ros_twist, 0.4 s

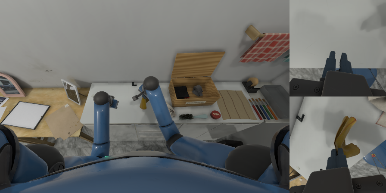R 500 0 196, 28 13 -95, -63 -72 -29, 3. L 456 217 140, 31 0 -95, -17 -98 -6, 14. Base. Head 0 58. Camera 99 0 832, 53 0 -85, 0 -100 0

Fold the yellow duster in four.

right_twist: {linear: {x: -0.017, y: -0.015, z: -0.008}, angular: {x: -0.02, y: 0.02, z: 0.02}}
right_gripper: {position: 0.003}
left_twist: {linear: {x: 0.000, y: 0.000, z: 0.000}, angular: {x: 0.00, y: 0.00, z: 0.00}}
left_gripper: {position: 0.014}
cmd_vel: {linear: {x: 0.000, y: 0.000}, angular: {z: 0.000}}
head: {pan: 0.00, tilt: 0.00}
